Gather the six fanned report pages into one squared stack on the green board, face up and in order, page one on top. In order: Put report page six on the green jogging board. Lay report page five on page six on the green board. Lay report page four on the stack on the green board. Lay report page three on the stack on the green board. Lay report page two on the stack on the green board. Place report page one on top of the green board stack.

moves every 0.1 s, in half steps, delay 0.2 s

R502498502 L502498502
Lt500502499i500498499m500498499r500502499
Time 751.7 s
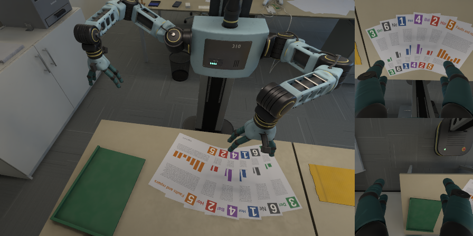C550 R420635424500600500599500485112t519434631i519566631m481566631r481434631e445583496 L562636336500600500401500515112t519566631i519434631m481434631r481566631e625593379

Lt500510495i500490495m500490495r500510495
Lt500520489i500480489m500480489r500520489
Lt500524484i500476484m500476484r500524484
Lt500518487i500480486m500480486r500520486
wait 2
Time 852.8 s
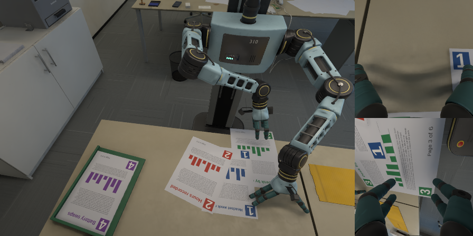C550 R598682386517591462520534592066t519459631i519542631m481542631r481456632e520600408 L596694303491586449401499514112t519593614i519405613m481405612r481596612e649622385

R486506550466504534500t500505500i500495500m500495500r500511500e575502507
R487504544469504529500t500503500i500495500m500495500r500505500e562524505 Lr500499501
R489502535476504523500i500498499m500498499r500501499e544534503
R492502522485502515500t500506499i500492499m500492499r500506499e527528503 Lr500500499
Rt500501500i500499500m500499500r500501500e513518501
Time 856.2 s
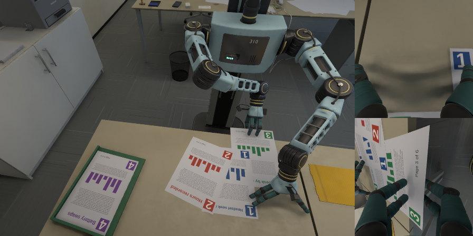C550 R593691390492579439510561578025t519479630i519520630m481520630r481480631e530616408 L596694303492586449401499514112t519593614i519405613m481406613r481595612e649622385

R500482500t500504500i500497501m500497501r500504500
R500486500t500505500i500496500m500495500r500505500
R500488500t500505500i500495500m500495500r500505500 Lr500498502
Rt500505500i500495500m500495500r500505500
R500494500t500505500i500495500m500495500r500505500 Lm500503502
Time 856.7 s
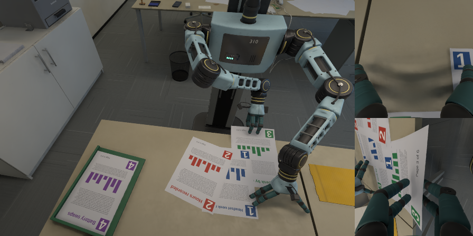C550 R593687390492579439510561578011t519487631i519514631m481513631r481488631e530614408 L596694303492586449401499514112t519593614i519405613m481406613r481595612e649622385

R498496500t500505500i500495500m500495500r500505500
R498496500t500505500i500495500m500495500r500505500 Lm500502502r500498502
R498496500t500505500i500495500m500495500r500505500
Rt500505500i500495500m500494500r500506500 Lr500497502
R500496502t500506499i500494499m500493499r500507499
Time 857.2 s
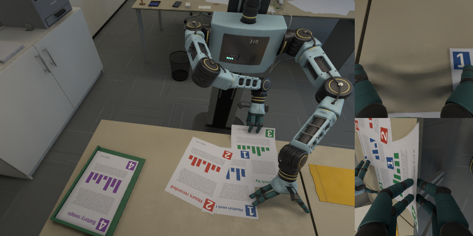C550 R593687390492579439510561578000t519493632i519509632m481508632r481493632e529613408 L596694303492586449401499514112t519593614i519405613m481405612r481595612e649622385

R500496502t500507499i500493499m500492499
R502486508t500505498i500494498m500493497r500507497
R502472518502500500500t500507496i500490496m500490495r500511495
R503450534504500499500t500508496m500489495 Lm500505504r500501499
R506428550508500498500 Lr500502499
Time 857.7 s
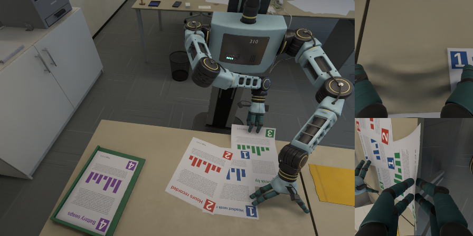C550 R593685391492579439510561578000t519493633i519509633m481508633r481493633e529613408 L596694304490586450401498515112t519593614i519405613m481404612r481592615e649622385

R508408558510500500500 Lr500502498
R508394558512500500500 Lm500504504r500501499
R506382550512500500500
R501372536514500499500e488436502
R501364524514500499500e490404510
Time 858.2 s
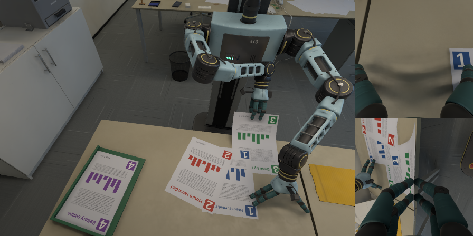C550 R595667401493583444511556582000t519493633i519508633m481508633r481493633e528607408 L596694303492586449401499514112t519593614i519405613m481405612r481596612e649622385

R501358516514500499500e485386517 Lm500506505r500498501
R501356506e483380526
R500356490e480390531
R497358474e479396537 Lr500499500
R496362460496500501500e479412537 Lm500505504
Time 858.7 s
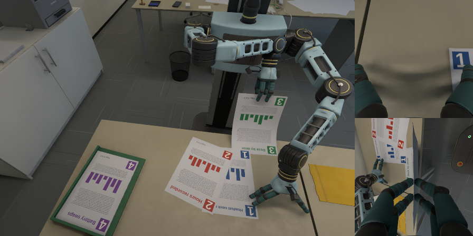C550 R595640404493587451511550586000t519493633i519509633m481507633r481493633e525587411 L596694304491586449401499514112t519593614i519405613m481406613r481593614e649622385

R485370448492500502500
R467386439490500500500 Lr500502497
R441412431490502502500e439454529 L500502500r500503497
R413446424490504502500e417468525 L500492500r500504496
R394472422490504502500e403486522 L498474500r500505495
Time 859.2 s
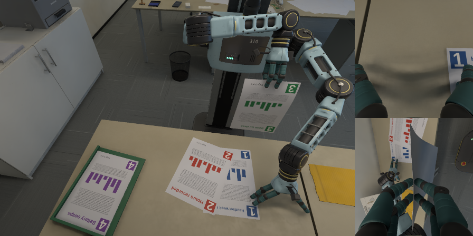C550 R591616394493585448511553584000t519493633i519509633m481507633r481493633e519573417 L596693304491586450401498515112t519593614i519405613m481406613r481591615e649622385

R384490424492504502500 L498452502r500505495
R378496425492506502500 L498438502m500502502r500504497
R379498427492506502500 L499438504m500497498r500503497
R379500427492506502500 L499452504m500496497
R378500425492506502500 Lm500496497
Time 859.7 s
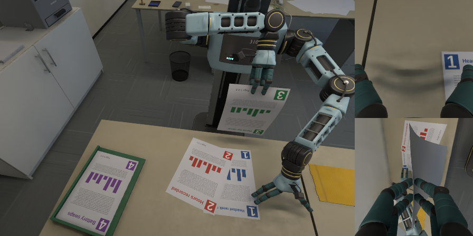C550 R569613378491582444513557581000t519493633i519508633m481507633r481493633e499574421 L596686303490586449401497514112t519593614i519405613m481409616r481595613e652618385

R376502424493506504500
R376500426491506504500
R375500430
R374502434490504502500 L500498502
R371502439492504502500
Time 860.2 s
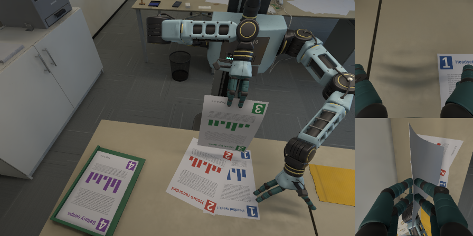C550 R545613363488579440515561578000t519493633i519508633m481507633r481493633e483580427 L596682303490586449401497515112t519593614i519405613m481405613r481591615e653617385

R368504444492506502500
R363506451493506504500
R362506457493506504500
R362506464492506502500
R359508470492504502500
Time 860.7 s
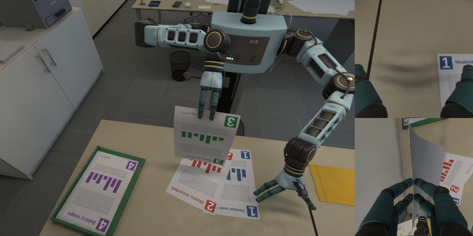C550 R519614351485576437517565574000t519493633i519508633m481508633r481493633e470587435 L596682303490586449401497515112t519593614i519405613m481405613r481591615e653617385

R358508476492504502500
R357510479493504504500
R357508481493506504500
R359510480493506504500
R359508482492506502500
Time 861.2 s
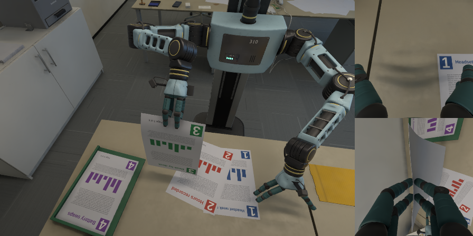C550 R491616346483573434518568571000t519493633i519508633m481508633r481493633e462593446 L596682303490586449401497515112t519593614i519405613m481405613r481591615e653617385

R359510482492504502500e482516532
R357508483492504502500
R357508483493504504500
R359508482493506504500
R359508482
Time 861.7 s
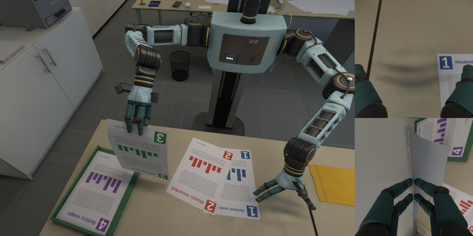C550 R463618342480570431519571568000t519493633i519508632m481508633r481493633e458597452 L596682303490586449401497515112t519593614i519405613m481405613r481591615e653617385

R370508482494504501500
R388506484494504501500
R420504490
R456500495
hold
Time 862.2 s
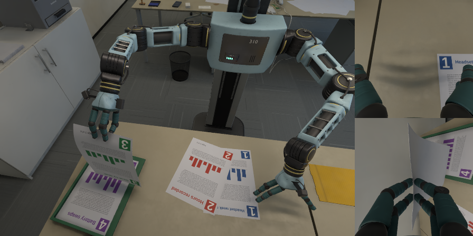C550 R438619338478568430520573565000t519493633i519508632m481508633r481493633e458599452 L596682303490586449401497515112t519593614i519405613m481405613r481591615e653617385

R496498501
hold
hold
hold
R502498502498500500500
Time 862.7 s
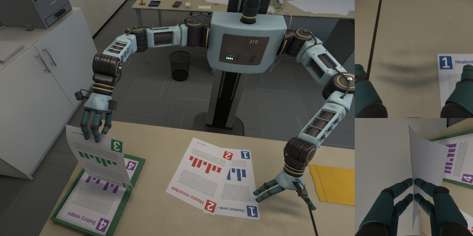C550 R435620338478567429520574564000t519493633i519508632m481508633r481493633e458600451 L596682303490586449401497515112t519593614i519405613m481405613r481591615e653617385

hold
L504500501
hold
hold
hold
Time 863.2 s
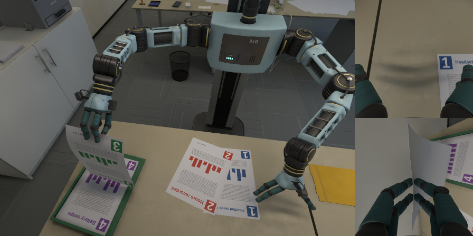C550 R435620338478567429520574564000t519493633i519508632m481508633r481493633e458600451 L596683303490586449401497515112t519593614i519405613m481405613r481591615e653617385

hold
hold
R506508521502500500500
R511520541504500499500
R517536570506500499500
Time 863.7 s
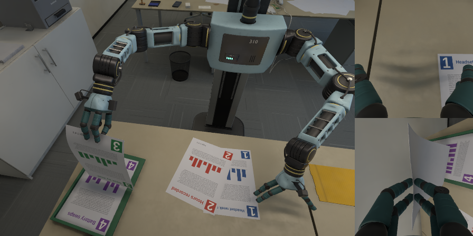C550 R435620338478567429520574564000t519493633i519508632m481508633r481493633e458600452 L596683303490586449401497515112t519593614i519405613m481405613r481591615e653617385

R522548594508500498500
R526558607510500498500
R529566610509500496500
R530576604509500496500
R530586596
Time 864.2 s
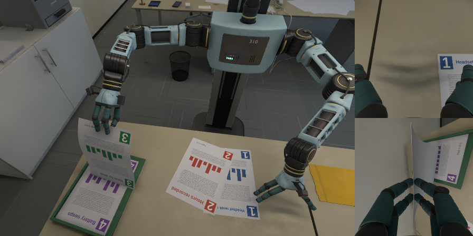C550 R439629355478570432521571567000t519493633i519508632m481508633r481493633e453604468 L596683303490586449401497515112t519593614i519405613m481405613r481591615e653617385

R524602575
R517614554
R508624531500498500500
R503630516496498501500
R496630499494500501500
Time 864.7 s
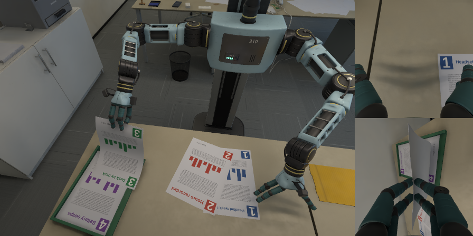C550 R443649368478572434522569569000t519493633i519508632m481508633r481493633e453608481 L596683303490586449401497514112t519593614i519405613m481405613r481591615e653617385

R489628488492500502500
R483620475492500502500
R477610466493498504500e499518439
R476590462493500504500e503518434
R479568466e504512442
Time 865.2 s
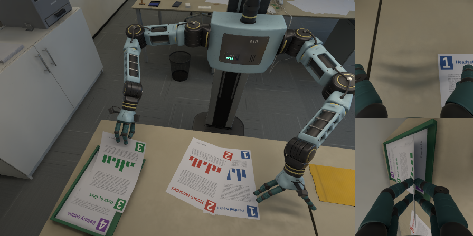C550 R440674365478569431521573565000t519493633i519508632m481508633r481493633e453611476 L596683303490586449401497515112t519593614i519405613m481405613r481591615e653617385

R485540477496500501500
hold
L503498504
hold
hold
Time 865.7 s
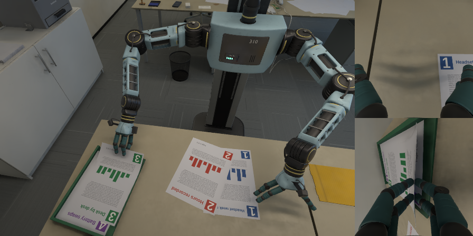C550 R437683361478567429520574564000t519493633i519508632m481508633r481493633e453613469 L596683303490586449401497515112t519593614i519405613m481405613r481591615e653617385

hold
hold
hold
R502496502
R504494501
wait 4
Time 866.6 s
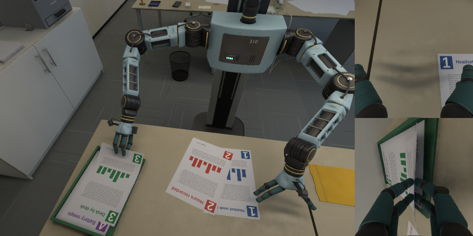C550 R437683361478567429520574564000t519493633i519508632m481508633r481493633e453613469 L596683303490586449401497515112t519593614i519405613m481405613r481591615e653617386

R495502497
R488506490
R478512482500498500500
R473516477
R471516479
R476512483500498502500
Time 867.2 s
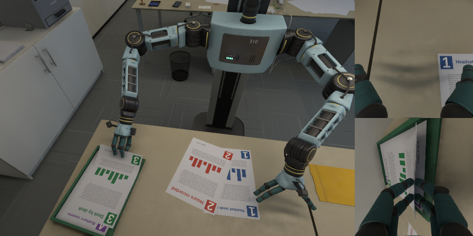C550 R434685358479567429520574564000t519493633i519508632m481508633r481493633e454613466 L596683303490586449401497514112t519593614i519405613m481405613r481591615e653617385

R485504489
R492496493m500490496
R500490498t500504498i500495497m500494497r500506497
R500488502t500497498i500502498m500502498r500497498
R503490505t500492498i500507498m500508498r500491498
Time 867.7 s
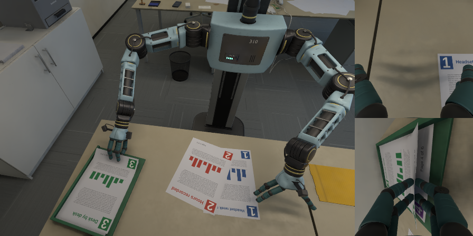C550 R431686356479567429519574564000t519493633i519508632m481508633r481493633e454614462 L596683303490586449401497515112t519593614i519405613m481405613r481591615e653617385

R504492511t500490499i500508499m500509498r500490498
R510494527t500493500
R515496544t500497500m500503500r500497500
R519496561i500501500
R520492567
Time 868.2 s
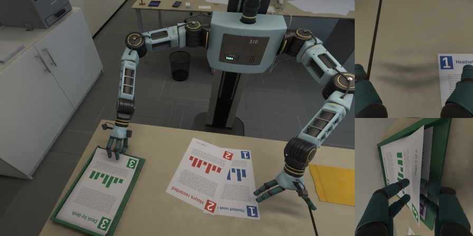C550 R432685360478567429519574564017t519483631i519516631m481516631r481484631e454613466 L596683303490586449401497515112t519593614i519405613m481405613r481591615e653617386

R517482554504500497500
R506472529511500496500
R477470486517500494500
R450474447521500494500
R444488420521500494500
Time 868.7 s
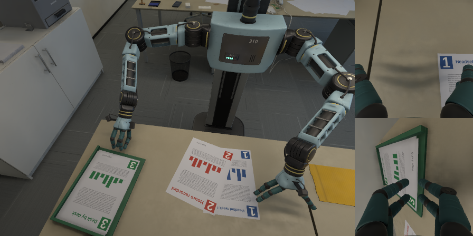C550 R432681366479571433521570568017t519483631i519516631m481516631r481484631e453612474 L596682304490586449401497514112t519593614i519405613m481405613r481591615e653617385

R457498413519498494500e525502374
R478502435e522502401
R490500463506500499500e516500439
Re508500472
hold
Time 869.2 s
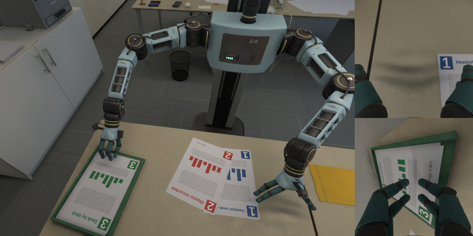C550 R425681354483579441522562575017t519483631i519516631m481516631r481484631e456612456 L596683303490586449401497515112t519593614i519405613m481405613r481591615e653617385

hold
R502498502
R502502502
R505518503500502500500
R505534503
R505536503
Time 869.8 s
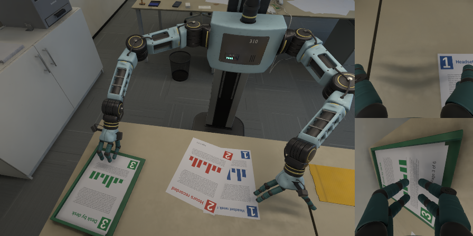C550 R425682353482578441523562575017t519483631i519516631m481516631r481484631e456612455 L596683303490586449401497515112t519593614i519405613m481405613r481591615e653617386

R502528502500502500500
R498514502
R495506503500504500500
R493500504500504500500
R490500500500506500500i500501501
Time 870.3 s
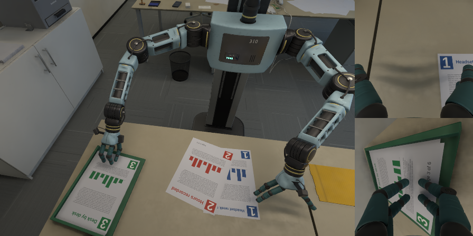C550 R425687353482579441524562575016t519483631i519516630m481515631r481484631e457614453 L596683303490586449401497515112t519593614i519405613m481405613r481591615e653617386

R491500494
R492500489
R496498489i500502501m500502501
R498492492
R500472498i500502501
